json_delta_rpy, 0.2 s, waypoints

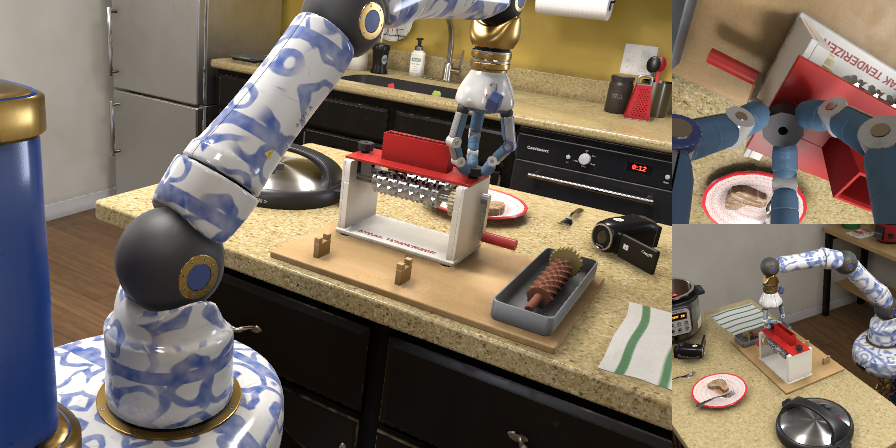R 597 -129 170, 0 -1 -100, 4 100 -1, 21, tips 0 -19 146, 16 8 147, -16 10 146. Base. Camera -429 -481 438, 81 47 -34, 53 -85 8

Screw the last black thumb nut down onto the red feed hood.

{"arm": {"position": {"x": 0.2, "y": 0.1, "z": 0.7}, "rotation": {"roll": 0.0, "pitch": 0.0, "yaw": -0.5}, "grip": 0.04, "thumb": {"thumb_x": 0.0, "thumb_y": 14.5, "thumb_z": -7.0}, "index": {"index_x": -21.9, "index_y": -8.9, "index_z": -12.3}, "middle": {"middle_x": 16.2, "middle_y": -14.7, "middle_z": -10.3}}, "base": {"forward": 0.0, "left": 0.1, "turn_left": 0.0}}
